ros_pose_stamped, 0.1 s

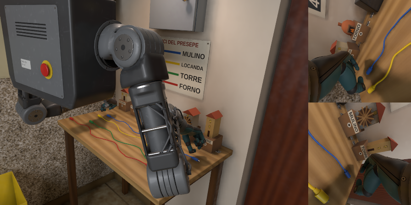R 420 -294 811, -6 -57 -82, 99 -12 1, 12, tips 17 28 106, 17 66 108, 6 43 75, -10 40 66. L 510 361 805, 7 58 -81, -99 14 1, 12, tips 17 -28 107, 18 -66 108, 6 -43 74, -10 -40 67. Base. Camera -394 -597 1308, 79 53 -32, 57 -82 6
right_pose: {position: {x: 0.4196, y: -0.2938, z: 0.8110}, orientation: {x: 0.716, y: 0.630, z: -0.222, w: 0.203}}
right_gripper: {position: 0.0117}
right_thumb: {thumb_x: 0.0169, thumb_y: 0.0279, thumb_z: 0.1063}
right_index: {index_x: 0.0174, index_y: 0.0658, index_z: 0.1076}
right_middle: {middle_x: 0.0061, middle_y: 0.0432, middle_z: 0.0746}
right_ring: {ring_x: -0.0102, ring_y: 0.0405, ring_z: 0.0659}
left_pose: {position: {x: 0.5096, y: 0.3611, z: 0.8046}, orientation: {x: -0.621, y: 0.722, z: 0.205, w: 0.227}}
left_gripper: {position: 0.0118}
left_thumb: {thumb_x: 0.0172, thumb_y: -0.0280, thumb_z: 0.1069}
left_index: {index_x: 0.0176, index_y: -0.0664, index_z: 0.1076}
left_middle: {middle_x: 0.0060, middle_y: -0.0432, middle_z: 0.0745}
left_ring: {ring_x: -0.0100, ring_y: -0.0401, ring_z: 0.0666}
base: {forward: 0.0000, left: 0.0000, turn_left: 0.000}

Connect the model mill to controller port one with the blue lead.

right_pose: {position: {x: 0.4244, y: -0.2861, z: 0.7851}, orientation: {x: 0.723, y: 0.623, z: -0.225, w: 0.198}}
right_gripper: {position: 0.0118}
right_thumb: {thumb_x: 0.0170, thumb_y: 0.0277, thumb_z: 0.1064}
right_index: {index_x: 0.0169, index_y: 0.0659, index_z: 0.1076}
right_middle: {middle_x: 0.0061, middle_y: 0.0433, middle_z: 0.0748}
left_pose: {position: {x: 0.5152, y: 0.3545, z: 0.7830}, orientation: {x: -0.625, y: 0.719, z: 0.202, w: 0.227}}
left_index: {index_x: 0.0168, index_y: -0.0663, index_z: 0.1082}
left_middle: {middle_x: 0.0060, middle_y: -0.0433, middle_z: 0.0749}
left_ring: {ring_x: -0.0100, ring_y: -0.0401, ring_z: 0.0667}
base: {forward: -0.0001, left: -0.0002, turn_left: 0.000}
